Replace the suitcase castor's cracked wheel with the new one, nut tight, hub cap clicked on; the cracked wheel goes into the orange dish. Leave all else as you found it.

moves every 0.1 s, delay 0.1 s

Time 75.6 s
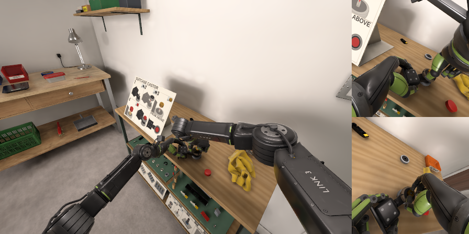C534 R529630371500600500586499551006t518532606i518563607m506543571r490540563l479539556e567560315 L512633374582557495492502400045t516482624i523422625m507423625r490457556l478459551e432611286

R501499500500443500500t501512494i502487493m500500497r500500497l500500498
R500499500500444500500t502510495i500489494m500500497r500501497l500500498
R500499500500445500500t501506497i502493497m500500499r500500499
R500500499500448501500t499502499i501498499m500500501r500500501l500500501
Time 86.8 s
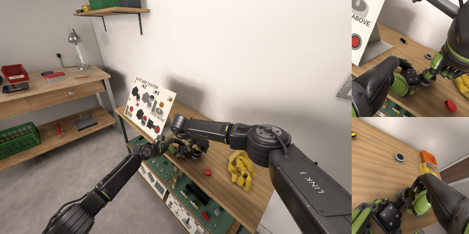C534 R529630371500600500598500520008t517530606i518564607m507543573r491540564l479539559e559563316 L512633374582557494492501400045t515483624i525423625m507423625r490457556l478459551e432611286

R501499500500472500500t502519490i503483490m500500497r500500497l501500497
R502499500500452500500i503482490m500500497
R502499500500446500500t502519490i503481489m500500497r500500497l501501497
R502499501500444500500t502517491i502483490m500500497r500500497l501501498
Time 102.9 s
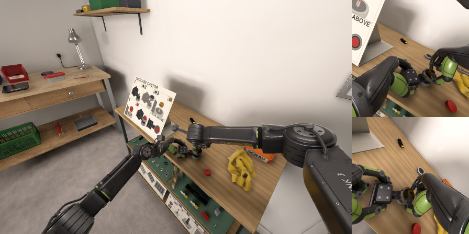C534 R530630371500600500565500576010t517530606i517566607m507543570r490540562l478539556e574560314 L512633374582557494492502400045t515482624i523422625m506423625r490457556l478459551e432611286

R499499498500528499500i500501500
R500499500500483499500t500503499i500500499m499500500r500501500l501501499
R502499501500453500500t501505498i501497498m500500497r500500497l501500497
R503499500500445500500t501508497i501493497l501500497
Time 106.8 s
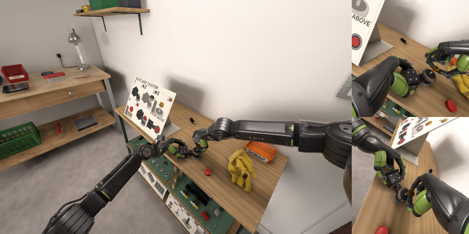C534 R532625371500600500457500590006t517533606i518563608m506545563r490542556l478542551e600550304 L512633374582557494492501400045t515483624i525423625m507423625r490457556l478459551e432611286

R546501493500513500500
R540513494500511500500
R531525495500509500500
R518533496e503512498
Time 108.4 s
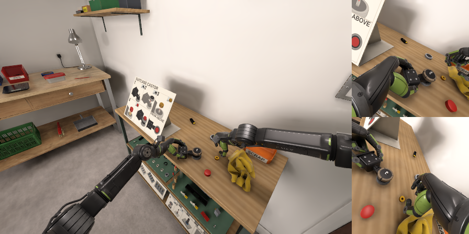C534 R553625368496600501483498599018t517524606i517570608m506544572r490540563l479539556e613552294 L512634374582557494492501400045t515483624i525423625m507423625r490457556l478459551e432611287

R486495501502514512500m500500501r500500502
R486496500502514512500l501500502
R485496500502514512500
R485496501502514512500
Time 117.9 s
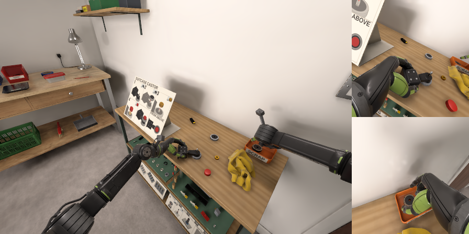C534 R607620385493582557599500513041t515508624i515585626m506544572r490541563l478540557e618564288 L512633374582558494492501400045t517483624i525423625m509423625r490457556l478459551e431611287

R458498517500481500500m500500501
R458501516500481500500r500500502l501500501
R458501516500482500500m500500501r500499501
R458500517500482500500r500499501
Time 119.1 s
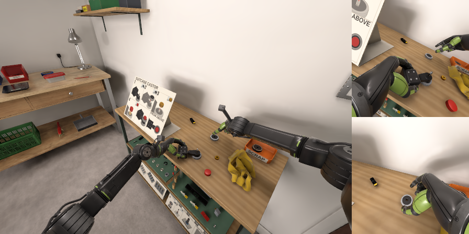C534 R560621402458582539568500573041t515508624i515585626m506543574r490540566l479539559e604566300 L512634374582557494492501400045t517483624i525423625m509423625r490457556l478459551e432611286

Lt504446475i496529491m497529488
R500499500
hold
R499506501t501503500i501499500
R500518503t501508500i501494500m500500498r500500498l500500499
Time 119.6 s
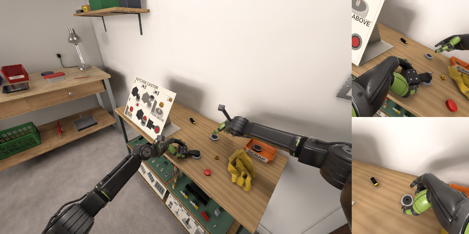C534 R560621402458582539568500574041t515508624i515585626m506543574r490540566l479539559e603565301 L512634374582558494492501400045t517483624i525423625m508423625r490457556l478459551e432611286

R500528504t500503500i500498500m500500499r500499500l500499500
R499531504t500498500i500501500m499500500r500500501
R499527503m500500501r500500501l500500501
R498520502
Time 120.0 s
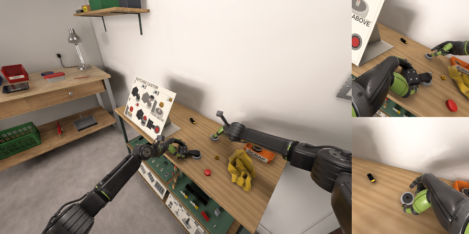C534 R560631404457582538568501574036t515512624i515582626m506543573r490540566l479539559e600571302 L512634374582558494492502400045t517483624i525423625m508423625r490457556l478459551e432611286

R499512501
hold
hold
hold
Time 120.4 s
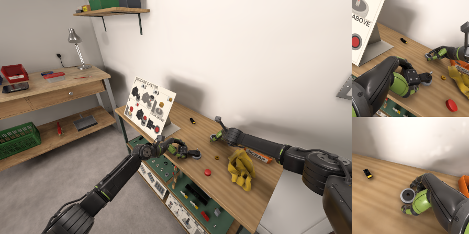C534 R560638404457582538568501574040t515509624i515584626m506543574r490540566l479539560e597574303 L512634374582558494492502400045t517483624i525423625m508423625r490457556l478459551e432611286

Rt500512500i500489500
hold
Rt500512500i500489500
Rt500503499i500497499
Rt501508498i501491498m500500497r500500498l500500498
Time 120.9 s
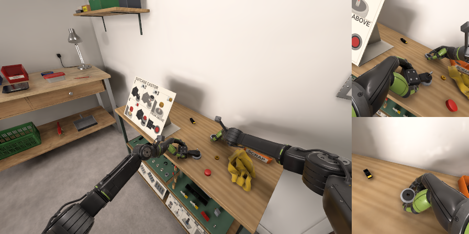C534 R560638404458582539568500574029t515516625i515577626m506543574r490540566l479539560e597574303 L512634374582558494492502400045t517483624i525423625m508423625r490457556l478459551e432611286

Rt501514497i501486497r500500497l501500497
R499492499m500500497
R499480499t501515498i501486498m500500497r500500497l501501497
R497466496500499500500m500500497r500500497e510480499
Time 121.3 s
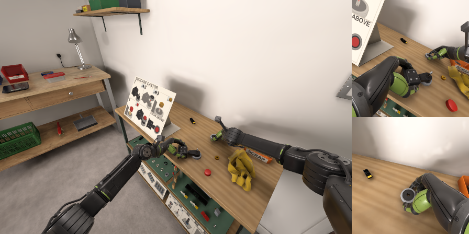C534 R560636404458582539568500574028t515517624i515576625m506543571r490540563l479539557e598572302 L512634374582558494492502400045t517483624i525423625m508423625r490457556l478459551e432611286

R493458489500498500500m500500497l500500498
R488460477500496500500i502485498m500500497r500500497l500500498
R481470465500494500500
R476482458500493500500m500500497r500501497l500501498
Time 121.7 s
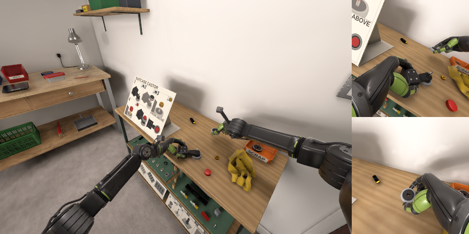C534 R557621399456582538566500575028t515517624i515577625m506543568r490540560l479540555e604565300 L512633374582557494492502400045t517483624i525423625m508423625r490457556l478459551e432611286

R474491455500492500500
R474499454500492500500
R474506453499492500500m500501498r500501498l500501498
R476510458499493500500
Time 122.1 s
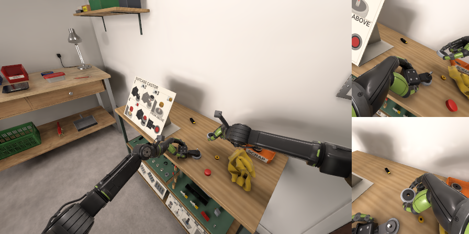C534 R547616381453582534558500582028t515517624i515576626m507543565r490541558l479541553e612563294 L512633374582558494492502400045t517483624i525423625m508423625r490457556l478459551e432611286

R480510466500494500500
R486508477500496500500m500501499r499502499
R493503489
R498501497499499500500e500495501
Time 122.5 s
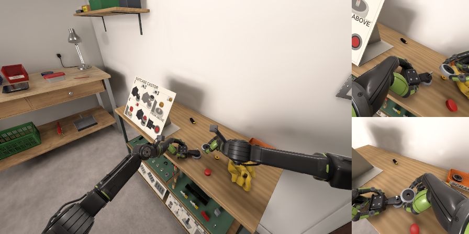C534 R539620366450582530551500586028t515517624i515576626m506545563r490542556l478542551e614566291 L512633374582558494492502400045t517483624i525423625m508423625r490457556l478459551e432611287

Re500495501
hold
hold
hold
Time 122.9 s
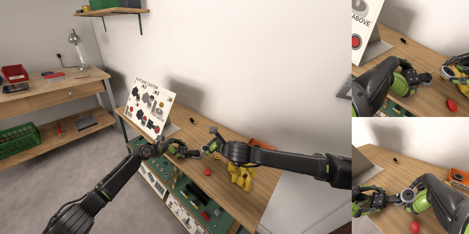C534 R538621365450582528550500587029t515517624i515576626m506545563r490543556l478542551e614565291 L512634374582558494492502400045t517483624i525423625m508423625r490457556l478459551e432611286

R492499504
R484500509
R479501512
R480502511
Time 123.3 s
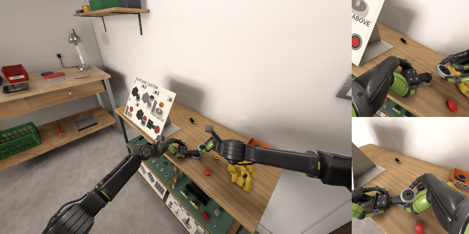C534 R534621368450582528550501587029t515517624i515576626m506545563r490543556l478542551e612566294 L512634374582558494492502400045t517483624i525423625m508423625r490457556l478459551e432611286

R486505508
R493508504
R498510501
R499511499
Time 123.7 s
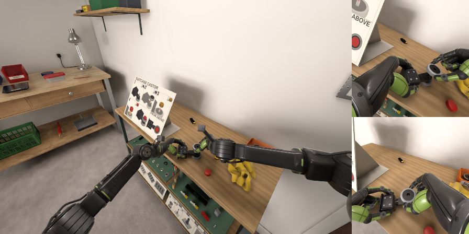C534 R529625371450582528550501587029t515517624i515576626m506545563r490543556l478542551e606569298 L512634374582558494492502400045t517483624i525423625m508423625r490457556l478459551e432611286

R499512499
R499511499
R500507500
hold
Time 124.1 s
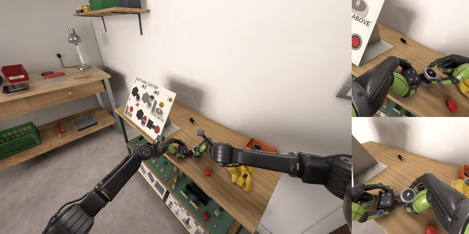C534 R529629371450582528550500587028t515517624i515576626m506545563r490543556l478542551e605571298 L512634374582558494492502400045t517483624i525423625m508423625r490457556l478459551e432611286

hold
R500499499 Lt502447475i497529492
hold
hold
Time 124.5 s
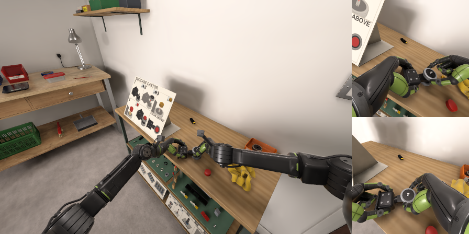C534 R529629371450582528550500587029t515517624i515576626m506545563r490543556l478542551e605571298 L512634374582557494492501400045t517483624i526423625m509423625r490457556l478459551e432611286

hold
R501499500
hold
Lt502447476i496528492m496529489
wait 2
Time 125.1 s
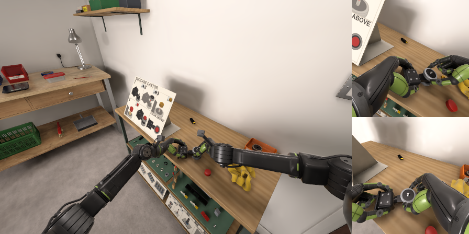C534 R530629371450582528550500587029t515517624i515576626m506545563r490543556l478542551e605571298 L512634374582557494492501400045t517483624i526423625m507423625r490457556l478459551e432611286

Rt501508499i501493499
R500500499t500501500i500501500
Rt500498500i500502500
Rt500496500i500504500
Rt500490500i500509500m500499503r500499502l500499501
Rm500499506r501497503l501497503
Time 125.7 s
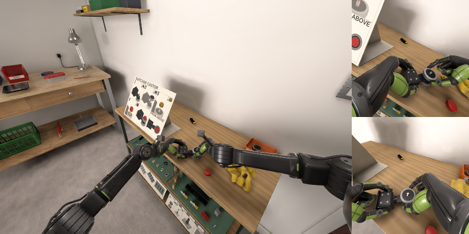C534 R530630371450582528550500587032t515515624i515579626m506545563r490543556l478542551e605571298 L512634374582557494492502400045t517483624i526423625m506423625r490457556l478459551e432611286

Rt500495500r500499505l501498505
Rm500500506r500499503
Rm500500506r499501505l500500502
Ri499500500m500499505r500499505l500500502
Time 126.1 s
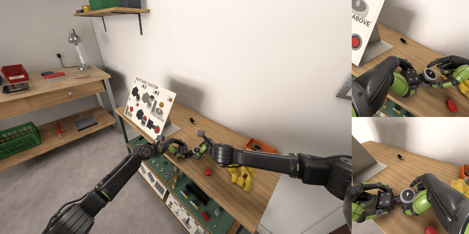C534 R530630371450582528550500587043t515507624i515587626m506544569r490541560l479539555e605571298 L512634374582557494492502400045t517483624i526423625m506423625r490457556l478459551e432611286

R500492499r500499505
R501480499i500499500
R502471498l501500502
R503469497
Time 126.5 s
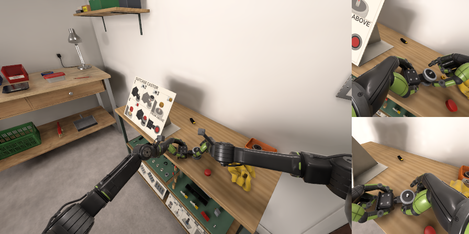C534 R530626371450582529550500587043t515507624i515587626m506543574r490540566l478539557e606569298 L512634374582557494492502400045t517483624i526423625m506423625r490457556l478459551e432611286

R504476497
R502488498l500500501
hold
hold
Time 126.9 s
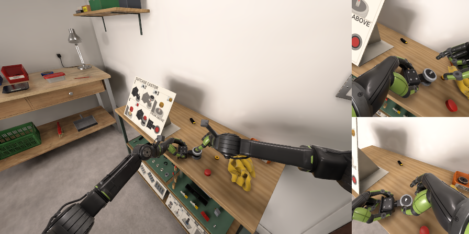C534 R531617370450582528550500587042t515507624i515586626m506543574r490540566l479539559e609565297 L512634374582557494492502400045t517483624i526423625m506423625r490457556l478459551e432611286

Li495529492m500528490
hold
Ri500501500
Rt500495500i500506500
Rt500489501i500513500
Rt500483499i500517498
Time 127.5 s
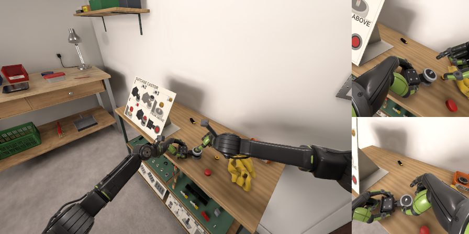C534 R531617370450582528550500587046t515505624i515590626m506543574r490540566l479539559e609565297 L512634374582557494492501400045t517483624i525423626m508423625r490457556l478459551e432611286

Rt500485498i500513498
hold
hold
hold
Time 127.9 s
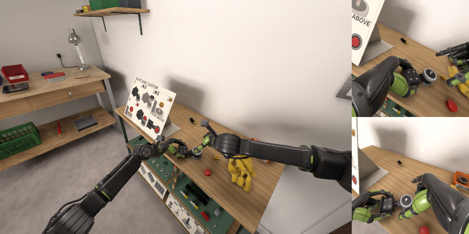C534 R531617370450582528550500587070t515489623i515605624m506543574r490540566l479539559e609565297 L512634374582557494492501400045t517483624i525423626m508423625r490457556l478459551e432611286

hold
hold
R504499499500496497500t500516501i500484501 L500510497
R508499499499492493500t500517500i500483500 L500512497
R512499500498489490500t500515497i500485496 L500514497
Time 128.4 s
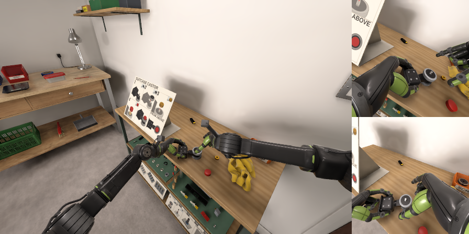C534 R533617370452583526547499588059t515495624i515596625m506543574r490540566l479539559e609565296 L512634374582557494492502400045t517483624i525423626m508423625r490457556l478459551e432611286

R513500500498487489500t501510492i501487483 L500515498
R514500500498486488500t501512484i501489484e505485497 Lt504447475m497528489
R515501499498486488500i501490488e506483496
R515500500498486488500t501511490i501491496e504486497
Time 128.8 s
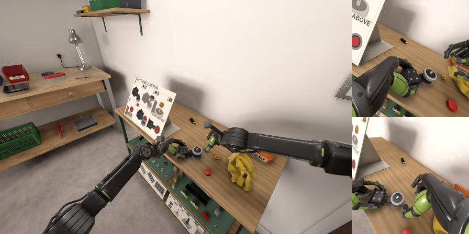C534 R539617370463591516528495596032t516513613i516578609m506543574r490540566l479539559e612559295 L512634375582557494492502400045t518483624i526423625m508423625r490457556l478459551e432611287

R515500500498486488500t501509496i501495499 L500515497
R515500500498486488500t500503499i500496500
R514500499498485488500t500503500
R514501499498485488500t500501500 Li495530491m498528489
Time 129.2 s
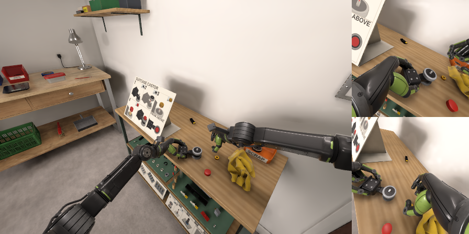C534 R547618369479598506504495600021t516521607i517571607m506543574r490540566l479539559e614553294 L512634375582557495492503400045t519483624i526423625m508423625r490457556l478459551e432611287

R513501499498486488500i500499500
R514502500498486487500t500499500i500498500
R513506500498487488500t500503499i501495499m500500499r500500498l500500499
R508516500499491492500t500501500i500501500m500500501r500501500l500500501
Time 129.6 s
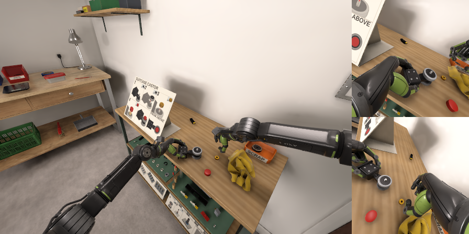C534 R553619369494600501485498599019t517522606i517569607m506543574r490540566l479539559e614551293 L512634375582557495492503400045t519483624i525422625m508423625r490457556l478459551e432611287

R504524499499495496500i500502500r500500501
R501518499m500500501r500500501l501500501
R500506501
hold
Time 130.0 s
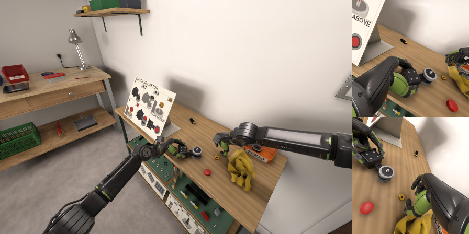C534 R555626368500600499478501598018t517524606i517570607m506543575r490540566l479539560e613553294 L512634375582557495492503400045t519483624i525423625m508423625r490457556l478459551e432611287

R500500500
R500502500
R500512500
R501524501
